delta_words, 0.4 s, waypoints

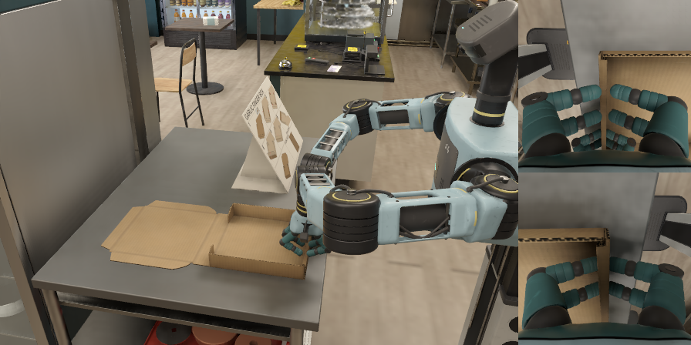R 146 771 1031, 0 100 -1, 98 0 -21, 3, tips 19 -10 106, 19 9 105, -19 9 106, -19 -10 105. L 117 734 902, 0 100 0, -98 0 21, 9, tips 19 14 106, 19 -11 105, -19 -11 104, -19 13 105. Base. Camera 771, 0 48 88, 100 0 0

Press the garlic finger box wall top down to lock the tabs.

R right 0 tipaway 0 close 3t500505496i500491493m500491493r500511492 L right 11 up 5 near 2 tipaway 0 open 5t500502502i500496504m500496505r500503503 B500500500
